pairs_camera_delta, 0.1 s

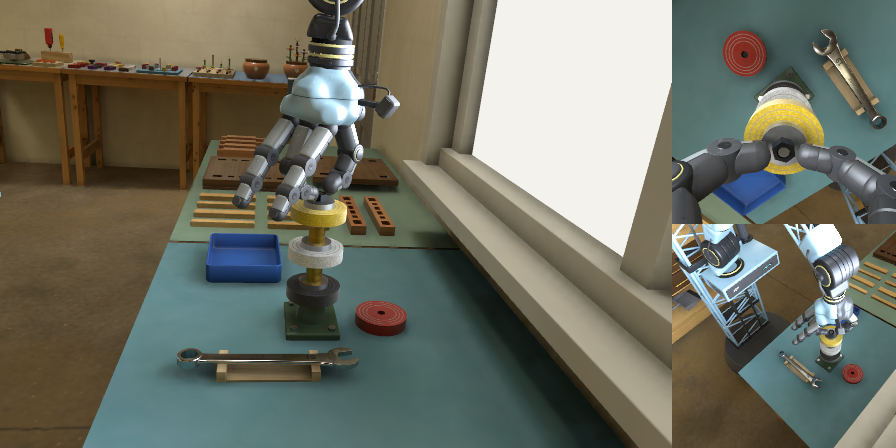R -23 -41 787, -8 93 35, -58 24 -78, 21, tips 0 -24 157, 30 124 157, 0 21 160, -30 124 157. Camera 441, 8 -94 -34

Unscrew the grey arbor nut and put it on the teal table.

position x=+0 y=+0 z=+0 rotation rx=-2.3 ry=+22.8 rz=+8.7 thumb thumb_x=+0 thumb_y=+0 thumb_z=+0 index index_x=+0 index_y=+0 index_z=+0 middle middle_x=+0 middle_y=+0 middle_z=+0 ring ring_x=+0 ring_y=+0 ring_z=+0
